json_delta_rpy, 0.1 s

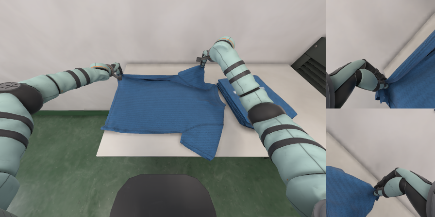R 733 -229 149, 22 -1 -98, 97 -7 22, 0, tips 13 34 106, 18 43 106, 3 40 106. L 760 274 70, 39 -3 -92, -92 8 -39, 0, tips 13 -30 106, 18 -40 105, 4 -42 105. Base. Head 0 45. Camera 163 0 517, 58 0 -82, 0 -100 0

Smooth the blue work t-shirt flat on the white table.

{"right": {"position": {"x": 9.0, "y": 0.0, "z": 7.1}, "rotation": {"roll": 0.0, "pitch": -0.8, "yaw": 0.3}}, "left": {"position": {"x": 2.5, "y": 0.1, "z": 2.5}, "rotation": {"roll": -0.1, "pitch": 0.4, "yaw": 0.0}}}
